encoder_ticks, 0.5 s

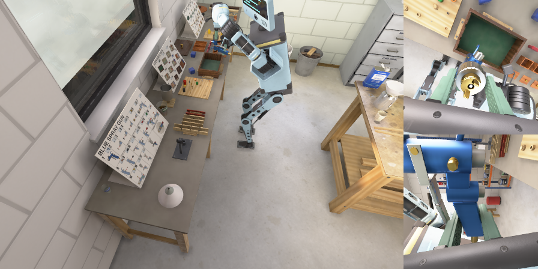R joints 43 40 -27 127 113 -54 -156, 360 -53 1046, -7 99 -8, 25 -5 -97, 28. L joints 151 -1 -104 77 130 -86 82, 439 -71 1168, 1 -1 -100, 18 -98 1, 48. Torso joints 439. Base. Camera 255 1608 2079, 10 -60 -79, -98 -18 1
2543,2505,1736,3493,3334,1434,278,28,3765,2036,866,2922,3528,1069,2983,48,439,0,0,2048

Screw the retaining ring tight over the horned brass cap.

2543,2505,1737,3494,3333,1435,275,0,3756,2038,878,2922,3515,1059,2927,40,439,0,0,2048
